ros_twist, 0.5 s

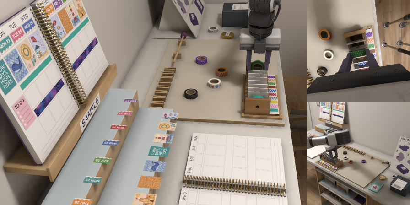R 575 27 90, 3 -17 -99, -99 -16 0, 41. Camera 442 1105 647, 35 -77 -53, -93 -37 -8

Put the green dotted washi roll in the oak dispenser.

twist: {linear: {x: 0.001, y: -0.004, z: -0.008}, angular: {x: 0.22, y: 0.04, z: 0.00}}
gripper: {position: 0.039}
